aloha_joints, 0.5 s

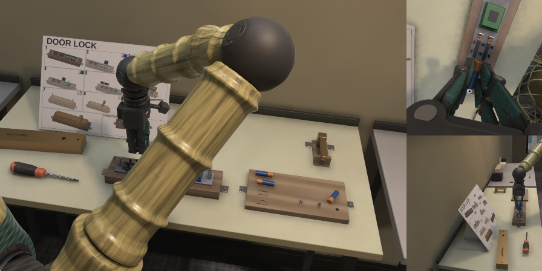R joints 144 29 37 119 -53 -58 139, 621 -132 115, 0 -1 -100, -99 -12 0, 13. Torso joints 520. Base. Camera -260 -536 910, 76 19 -62, 28 -96 5
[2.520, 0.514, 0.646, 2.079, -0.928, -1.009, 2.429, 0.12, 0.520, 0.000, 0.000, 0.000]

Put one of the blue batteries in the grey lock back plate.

[2.471, 0.466, 0.646, 2.083, -0.953, -0.939, 2.476, 0.08, 0.519, 0.000, 0.000, 0.000]
